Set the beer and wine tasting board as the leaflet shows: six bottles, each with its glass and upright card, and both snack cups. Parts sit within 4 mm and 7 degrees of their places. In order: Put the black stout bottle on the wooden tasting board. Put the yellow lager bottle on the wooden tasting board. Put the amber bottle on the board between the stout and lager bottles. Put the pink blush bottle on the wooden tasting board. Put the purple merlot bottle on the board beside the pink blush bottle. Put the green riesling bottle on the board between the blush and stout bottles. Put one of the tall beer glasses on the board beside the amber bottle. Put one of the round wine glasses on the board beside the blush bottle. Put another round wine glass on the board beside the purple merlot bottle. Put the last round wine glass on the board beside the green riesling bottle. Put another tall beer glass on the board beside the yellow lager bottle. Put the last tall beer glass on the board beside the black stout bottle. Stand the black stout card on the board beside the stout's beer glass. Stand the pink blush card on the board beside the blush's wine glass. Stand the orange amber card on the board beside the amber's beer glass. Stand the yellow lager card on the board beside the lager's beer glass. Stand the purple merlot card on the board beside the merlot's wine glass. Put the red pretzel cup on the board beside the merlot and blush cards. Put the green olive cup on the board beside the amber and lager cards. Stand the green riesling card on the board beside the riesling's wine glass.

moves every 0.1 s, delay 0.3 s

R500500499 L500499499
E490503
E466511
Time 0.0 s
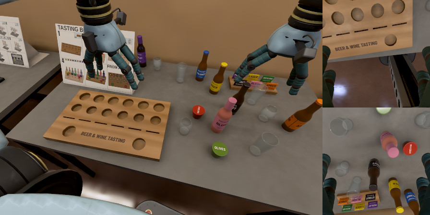C550 R568560325500600500407500536111t519434631i519566631m481566631r481434631e600517256 L468559329500600500593500464112t519566631i519434631m481434631r481566631e400519297 E521550

E439520
R501499498 E423525
E428523
E453515
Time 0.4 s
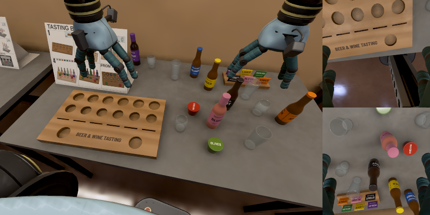C551 R564559328500600500405500532111t519434631i519566631m481566631r481434631e598517261 L464558328500600500595500468112t519566631i519434631m481434631r481566631e398518293 E519551

hold
hold
hold
hold
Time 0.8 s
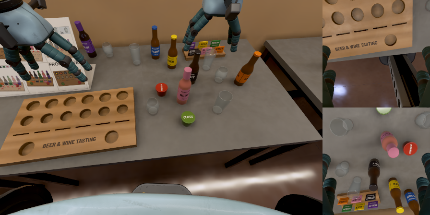C557 R532558345500600500400500502111t519434631i519566631m481566631r481434631e585515291 L437557314500600500600500499112t519566631i519434631m481434631r481566631e384517261 E501557

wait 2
R500499499
R500495499e499496501 L501495498e501495501
R500488499e499489501 L501488498e501488501
R501479498e499481500 L501479499e501480501
R501471498e498476500 L501471499e502475501
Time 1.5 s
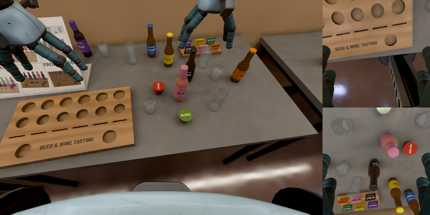C557 R530557346500600500400500500111t519434631i519566631m481566631r481434631e584515292 L435556313500600500600500500112t519566631i519434631m481434631r481566631e383517259 E500557

R501469498e498474500 L501469499e502473501
R500471499e498475501 L501471498e501473501
R500474499e499475501 L501474499e500474501
R501474499e499475501 L501474499e500474501
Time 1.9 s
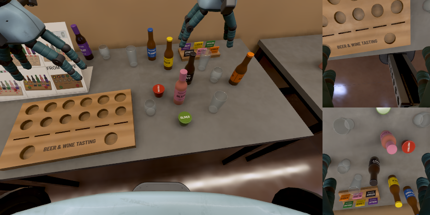C557 R530556346500600500400500500111t519434631i519566631m481566631r481434631e584514292 L435556313500600500600500500112t519566631i519434631m481434631r481566631e384516259 E500557

R501474499e500475501 L501474499e500474501
R501474498e500474501 L501473498e500473501
R501473498e499473501 L501473498e500472501
R501473498e499473501 L500473499e500472501
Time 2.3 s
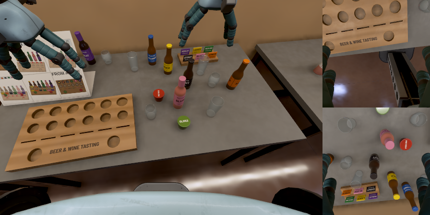C557 R530556346500600500400500500111t519434631i519566631m481566631r481434631e584515292 L435555313500600500600500500112t519566631i519434631m481434631r481566631e384517259 E500557

R501477499e500474501 L500477499e500473501
R500485499e500481501 L500484499e500480501
hold
R501497499
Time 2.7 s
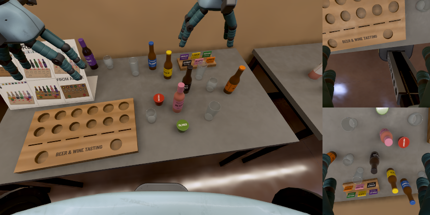C557 R530556345500600500400500500111t519434631i519566631m481566631r481434631e584516292 L435555313500600500600500500112t519566631i519434631m481434631r481566631e384517259 E500557

L501499499
hold
hold
hold
B502498501
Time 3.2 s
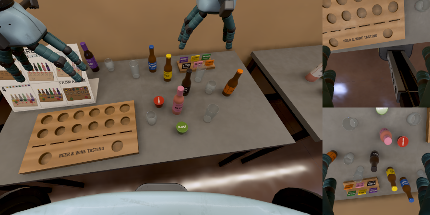C557 R530558346500600500400500500111t519434631i519566631m481566631r481434631e584515292 L435557313500600500600500500112t519566631i519434631m481434631r481566631e383517259 E500557

B508493503
B517485506
B526477510
B533470513
B540464515
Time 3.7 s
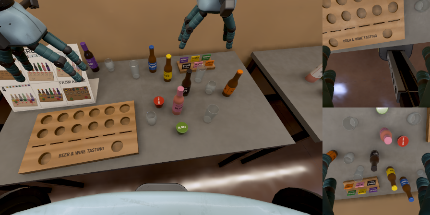C557 R531557346501600500400501500111t519434631i519566631m481566631r481434631e585515293 L436557313500600500600500500112t519566631i519434631m481434631r481566631e384517260 E500557

B545460516
B547458518
B548457519
B548457518
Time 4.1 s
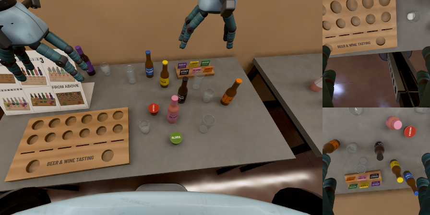C557 R531558346500600500400500500111t519434631i519566631m481566631r481434631e585515293 L436557314500600500600500500112t519566631i519434631m481434631r481566631e384516260 E500557

B546459517
B542463516
B536468514
B529474511
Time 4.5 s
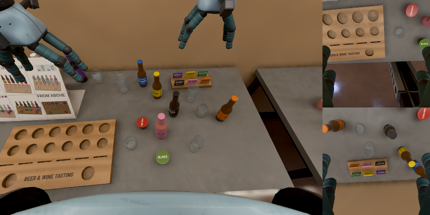C557 R530558346501600500400501500111t519434631i519566631m481566631r481434631e584515292 L435557313500600500600500500112t519566631i519434631m481434631r481566631e383517259 E500557

B521481508
B512489505
hold
hold
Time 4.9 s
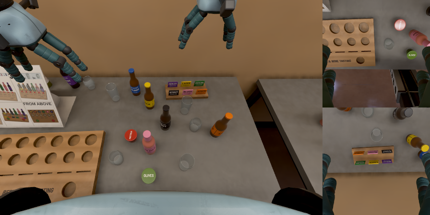C557 R530558345500600500400500500111t519434631i519566631m481566631r481434631e583515291 L435557313499600500600501500112t519566631i519434631m481434631r481566631e382517258 E500557

hold
hold
hold
hold
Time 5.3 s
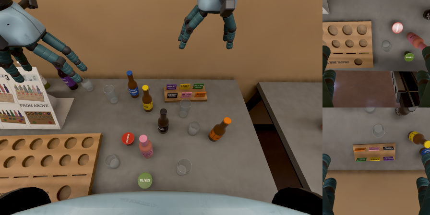C557 R530557345500600500400500500111t519434631i519566631m481566631r481434631e584515291 L435556312500600500600500500112t519566631i519434631m481434631r481566631e382517258 E500557

hold
hold
hold
hold
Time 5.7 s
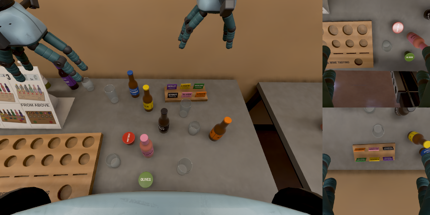C557 R530558346500600500400500500111t519434631i519566631m481566631r481434631e584515292 L435557313500600500600500500112t519566631i519434631m481434631r481566631e383517259 E500557

hold
hold
L502500499
L505501498499498498500
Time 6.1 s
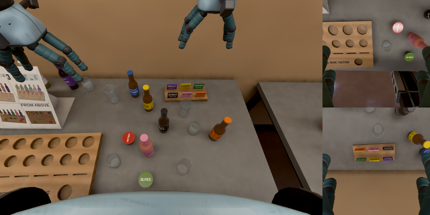C557 R530557346500600500400500500111t519434631i519566631m481566631r481434631e584515292 L435557313500600500600500500112t519566631i519434631m481434631r481566631e383517259 E500557

L513505498498495493500
L525510498495491487500
L539514497492486480500
L552515497487479473500
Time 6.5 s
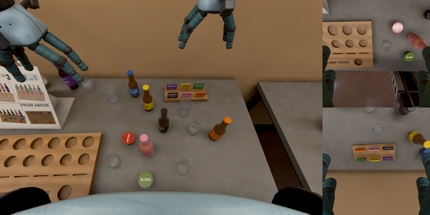C557 R530557346500600500400500500111t519434631i519566631m481566631r481434631e584515292 L436557313500600500600500501112t519566631i519434631m481434631r481566631e383517259 E500557

L563513496481471467500
L571507498473463463500
L576500503464454459500
L576492512453446457500
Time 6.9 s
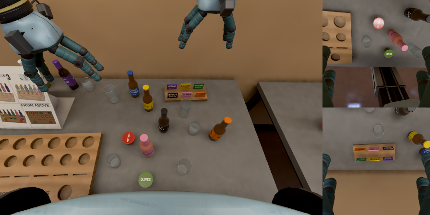C557 R530557346500600500400500500111t519434631i519566631m481566631r481434631e584515292 L448561313520598493597481516112t519566631i519434631m481434631r481566631e384518262 E500557

L570487527441438457500
L558487545429432458500
L539497565417427460500
L516519580406423461500
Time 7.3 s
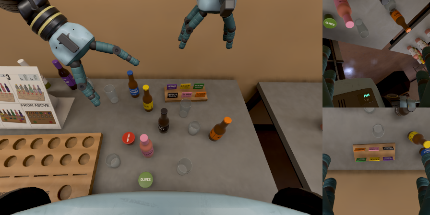C557 R530557346501600500400501500111t519434631i519566631m481566631r481434631e584515292 L473562313566573482562461568112t519566631i519434631m481434631r481566631e384523268 E500557

L492550587397421463500
L473565580403423465500
L461564562417428470500
L454560538430433479500
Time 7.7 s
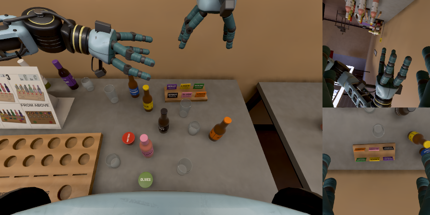C557 R530557345500600500400500500111t519434631i519566631m481566631r481434631e584515292 L491559332596526508483534593112t519566631i519434631m481434631r481566631e384532274 E500557

L452559514436438486500e494528495
L459549496441444491500e498519500
L471534483446451494500e505513509
Re498502502 L481521472450457496500e509510514
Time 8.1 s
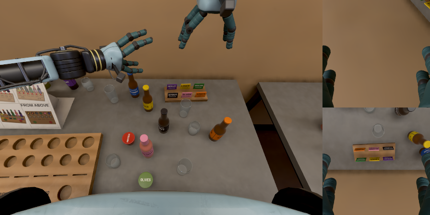C557 R530557345500600500400500500111t519434631i519566631m481566631r481434631e584515292 L480579357574530560470595490112t519566631i519434631m481434631r481566631e383543275 E500557

L486512461454462499500e511510515
L488506452456466502500e511511515
L488501445460471505500e512509515
L488496442463476507500e512510514
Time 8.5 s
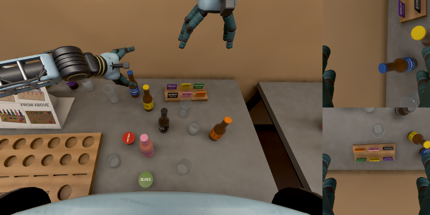C557 R530557346500600500400500500111t519434631i519566631m481566631r481434631e584515292 L468593355540566563505567426112t519566631i519434631m481434631r481566631e384549276 E500557

L487492444467481509500e510510512
L486488448471485510500e510509511
L486487455476489510500e508507509
L487487462481492509500e507508507
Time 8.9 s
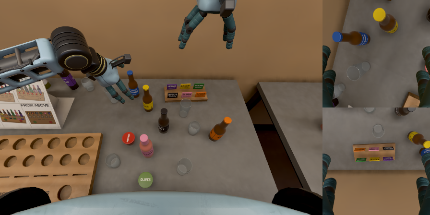C557 R530557345500600500400500500111t519434631i519566631m481566631r481434631e584515292 L463595338519591536534528410112t519566631i519434631m481434631r481566631e386552280 E500557

L489489470485495508500e507506507
L492491478489496506500e505503505
L495494487493498504500e504502504
hold
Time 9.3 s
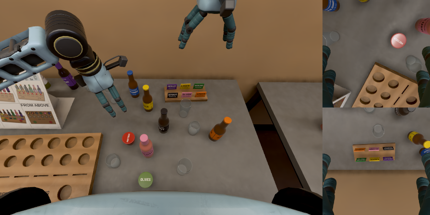C557 R530557345500600500400500500111t519434631i519566631m481566631r481434631e584515292 L458592322506599510546506411112t519566631i519434631m481434631r481566631e388555282 E500557

hold
hold
hold
hold
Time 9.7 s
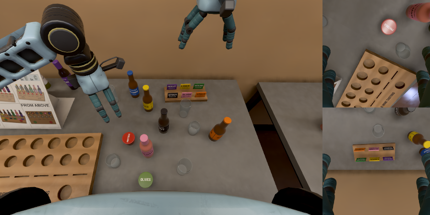C557 R530558345500600500400500500111t519434631i519566631m481566631r481434631e584515292 L455590316501600500549500413112t519566631i519434631m481434631r481566631e389556283 E500557

L501499498
L501499497
hold
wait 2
R505502497500504500500 L509503500500504500500t500497500i500504500m500504500r500496500e505499506
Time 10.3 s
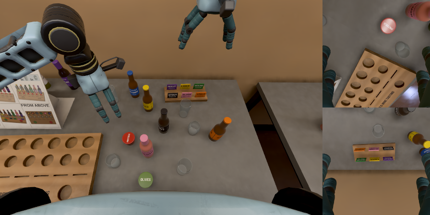C557 R530558345500600500400500500111t519434631i519566631m481566631r481434631e584515292 L455590316500600500549500413112t519566631i519434631m481434631r481566631e390556283 E500557

R511504495499509500500 L518506502500508500500t500488500i500512500m500512500r500488500e512495513
R519508492499514500500 L530511503500514500500t500488500i500512500m500512500r500488500e520498520
R525510490498518500500 L539514505500518500500t500489500i500511500m500511500r500489500e528503525
R529511489498521501500 L545516505501521500500t500489500i500511500m500511500r500489500e533505527
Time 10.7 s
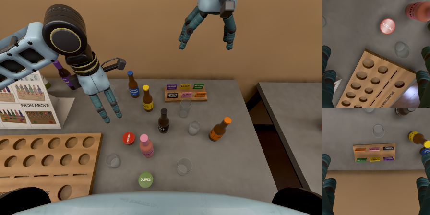C557 R531558345500600500400500502111t519434631i519566631m481566631r481434631e585515292 L457590316500600500547500412112t519564631i519436631m481436631r481564631e390556284 E500557

R529512488497523501500 L547518505501522500500t500489500i500511500m500511500r500489500e538507527
R529512488497523501500 L548518505501522500500t500489500i500511500m500511500r500489500
R528512488497523501500 L548518505500522499500t500500499i500501500m500501500r500499500
R528512488498522501500 L547518506500523499500t500492500i500513500m500513500r500487500
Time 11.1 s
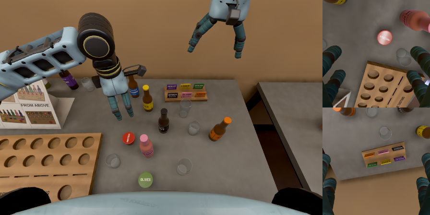C557 R538561343500600498402500520111t519434631i519566631m481566631r481434631e591516289 L467594318500600499531499405087t519551631i519448631m481448631r481552631e398556291 E500557

R528512488498522501500 L547519506501523499500t500497500i500504500m500504500r500496500
R528512488498522501500e521506483 L546519506501523499500t500496500
R528512488497523501500 L544519505501521499500t500492499i500511498m500511498r500489498
R528512488497523501500 L536518504501518499500t500500499i500500499m500500499r500500499
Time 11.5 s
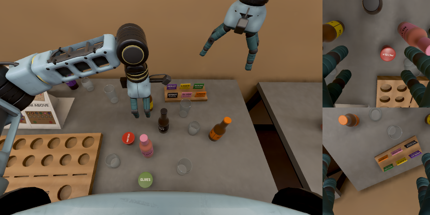C557 R548566339497600496413500548111t519434631i519566631m481566631r481434631e599519284 L485601320499600499502499400066t519541631i519459632m481459632r481541632e411558299 E500557

R528512488498523501500 L526517503501513499500t500501500i500499500m500499500
R528512488498523501500 L514512501501508499500
R527513488498522501500
R526513488498522502500
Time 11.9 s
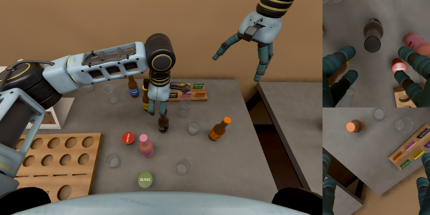C557 R557569335494600494426500568111t519434631i519566631m481566631r481434631e607521278 L498607322499600499480499402053t519535631i519466631m481466631r481534631e425561304 E500557

R526513488499523502500 L499500499
R527513488499523502500
R527514488499523502500
R526515489499522502500
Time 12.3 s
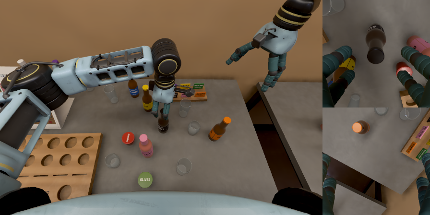C557 R568575332490599495450500586111t519434631i519566631m481566631r481434631e614526271 L502610323500600500473500404061t519539631i519462631m481462631r481538631e428562304 E500557

R524516489499522501500
R519516491499519501500
R514514493499516501500
R508509495500510501500
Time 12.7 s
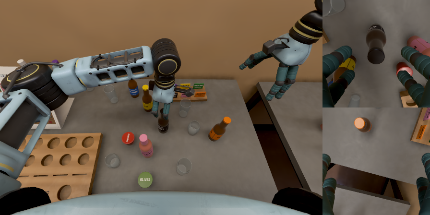C557 R577580328486599497475500597111t519434631i519566631m481566631r481434631e620532263 L502610323500600500473500404061t519539631i519462631m481462631r481538631e428562304 E500557

R503505497500505500500
hold
hold
hold
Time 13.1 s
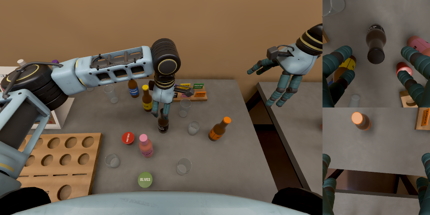C557 R582584326484599498491500600111t519434631i519566631m481566631r481434631e623537258 L502610323500600500473500404061t519539631i519462631m481462631r481538631e428562304 E500557

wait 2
R499498498
R498498498e499496501 L498500499
R498498498e499496501
Re499496501
hold
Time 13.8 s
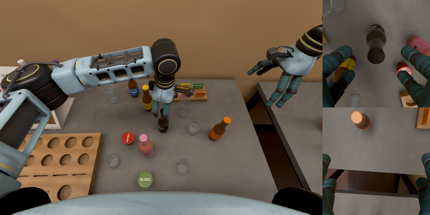C557 R582584326485599499492500600111t519434631i519566631m481566631r481434631e623537258 L502610323500600500473500404061t519539631i519462631m481462631r481538631e428562304 E500557

L499499499
hold
L499501499t500495500i500505500m500505500r500495501
L499509499
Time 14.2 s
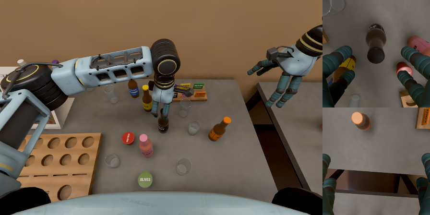C557 R582584326485599499492500600111t519434631i519566631m481566631r481434631e623536257 L501610323500600500473500404061t519539631i519462631m481462631r481538631e427562304 E500557

L499520499500501500500t500495500r500495500
L499531499t500495500i500505500m500505500r500495500
L500538499t500495500i500505500m500505500r500495500
L499542499t500495500i500505500m500505500r500495500
L499542498t500495500i500506500m500506500r500495500e501515496
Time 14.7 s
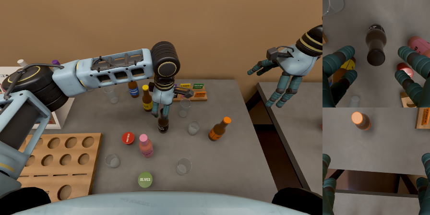C557 R582584326485599499492500600111t519434631i519566631m481566631r481434631e623536257 L501613323500600500473500404053t519534631i519466631m481466631r481534631e427563304 E500557

L499537498t500495500i500506500m500506500r500495500
L499530499t500495500i500506500m500506500r500495500
L499519499t500495500i500506500m500506500r500495500
Lt500495500i500506500m500506500r500495500
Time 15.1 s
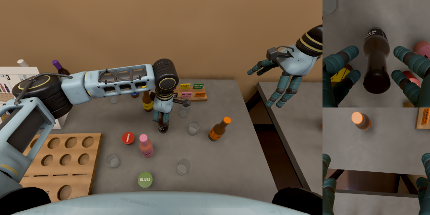C557 R582584326485599499492500600111t519434631i519566631m481566631r481434631e623536257 L502625323499600500473499404043t519529631i519470631m481470631r481530631e428569302 E500557

Lt500495500i500506500m500506500r500495500
Lt500499499i500502499m500503499r500498499
Lt500494498i500511496m500511496r500490497
Lt500488496i500519493m500520493r500482494
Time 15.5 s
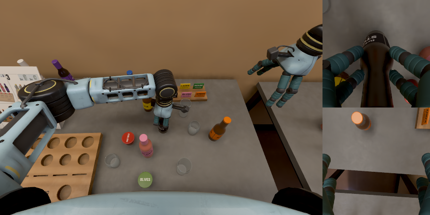C557 R582584326485599499492500600111t519434631i519566631m481566631r481434631e623536257 L502634323499600500473500404030t519523631i519477632m481477632r481524631e429572302 E500557

Lt500485495i500524490m500524490r500477491
Li500522491
L496494499500501499500
L490483499500504499500m500522491
L477474500500508500500
L461471500500512500500
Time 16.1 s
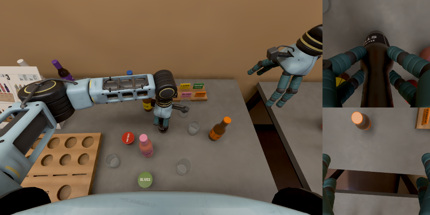C557 R582584326485599499492500600111t519434631i519566631m481566631r481434631e623536257 L502635323500600500473500404024t519520630i519480631m481480631r481521631e428572302 E500557

L445474500500515500500
L436479500500516500500
L431485501500517500500e445483477
L430491500500517501500
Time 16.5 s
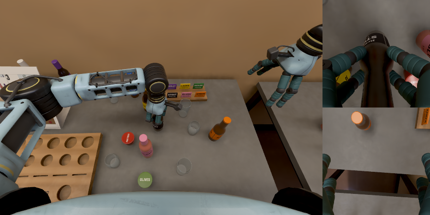C557 R582584326485599499492500600111t519434631i519566631m481566631r481434631e623536257 L493627323500600500463500407024t519520630i519480631m481480631r481521631e422569301 E500557

L430494500500517501500
L430495499500517501500
L430496498500517501500
L429496496500517501500
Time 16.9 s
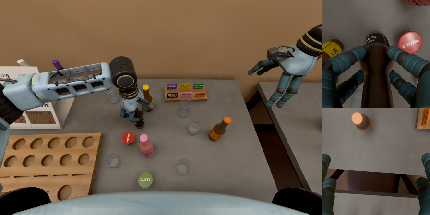C557 R582584326485599499492500600111t519434631i519566631m481566631r481434631e623536257 L471623324501600501446501416024t519520630i519480631m481480631r481521631e403564294 E500557

L429496494500516501500
L430496492500516501500
L431496491500516501500
L431496489500517501500
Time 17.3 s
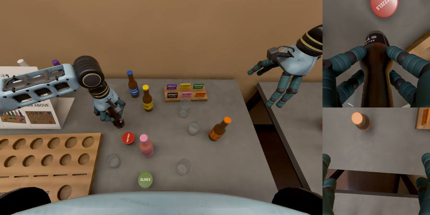C557 R582584326485599499492500600111t519434631i519566631m481566631r481434631e623536257 L448622323501600501430501429024t519520630i519480631m481480631r481521631e387560280 E500557

L432496487500517501500
L432496485500516501500
L432496483500516501500
L433496482500516501500
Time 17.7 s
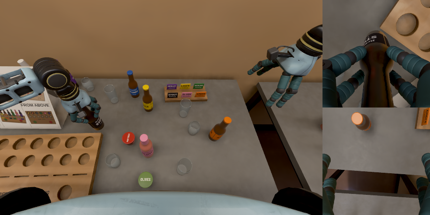C557 R582584326485599499492500600111t519434631i519566631m481566631r481434631e623536257 L424621321501600501418501443024t519520630i519480631m481480631r481521631e377556263 E500557

L434496480500517501500
L434496479500517501500
L435496478500517501500
L435497478500517501500e500493471
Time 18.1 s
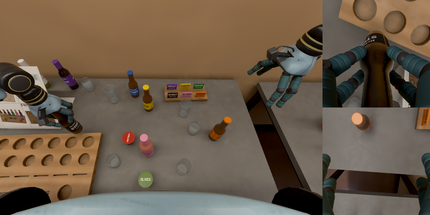C557 R582584326485599499492500600111t519434631i519566631m481566631r481434631e623536258 L404621316501600501409501458024t519520630i519480631m481480631r481521631e372551247 E500557

L436500477500516501500e501496476
L437504478500516500500
L446510481500514501500
L461516485500511501500
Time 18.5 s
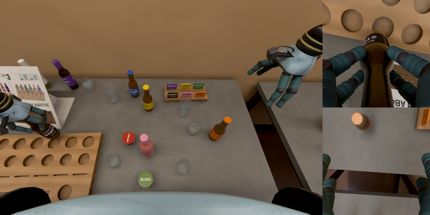C557 R582584326485599499492500600111t519434631i519566631m481566631r481434631e623536258 L379620309501600501402501479024t519520630i519480631m481480631r481521631e372546235 E500557

L478515491500507501500
L491509495500504501500
L498503498
hold
